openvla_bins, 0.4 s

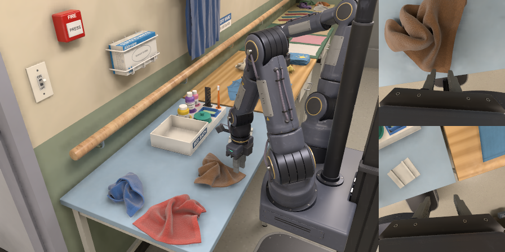R 407 -209 1532, 5 86 50, 67 -40 62, 58. L 190 157 1262, 5 86 50, 67 -40 62, 29. Base. Camera 830, -4 -86 -50

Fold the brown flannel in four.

128 128 128 128 128 128 134 129 144 138 128 127 129 67 128 128 128
